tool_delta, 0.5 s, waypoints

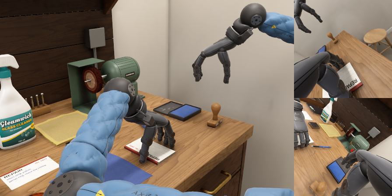R 206 269 876, 0 100 0, -92 0 40, 73, tips 16 2 124, 28 91 124, 6 91 125, -17 92 121. L 19 409 671, 1 100 2, -69 2 -72, 90, tips 17 7 124, 28 -100 125, 6 -100 124, -17 -100 121. Camera 424, -1 36 93, 100 2 0

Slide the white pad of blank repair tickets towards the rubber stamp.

R500500500500500500501t500500500i500500500m500499500r500500500 L500500502500500500486t500488501i500508500m500506500r501510500
